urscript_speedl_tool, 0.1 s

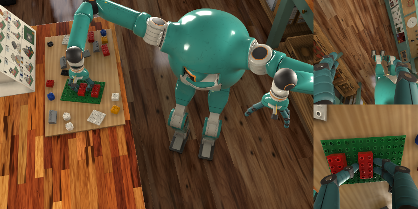R -373 1321 990, -5 100 0, -99 -5 13, 33, tips 0 -24 144, 12 26 146, -12 26 146. L 401 1125 696, 0 100 -1, -96 0 29, 126, tips 0 75 145, 12 -74 147, -12 -74 147. Base. Camera 2158, -1 83 56, 100 1 0

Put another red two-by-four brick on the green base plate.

speedl(in_tool([0.001, 0.003, -0.067, 0.00, 0.00, 0.00]), a=5) # right
rq_move(185) # right
set_thumb([0.000, -0.009, 0.009]) # right
set_index([0.000, 0.000, 0.000]) # right
set_middle([0.000, 0.000, 0.000]) # right
speedl(in_tool([0.000, 0.000, 0.000, 0.00, 0.00, 0.00]), a=5) # left
rq_move(0) # left
set_thumb([0.000, 0.000, 0.000]) # left
set_index([0.000, 0.000, 0.000]) # left
set_middle([0.000, 0.000, 0.000]) # left
set_base([0.000, 0.000, 0.00])
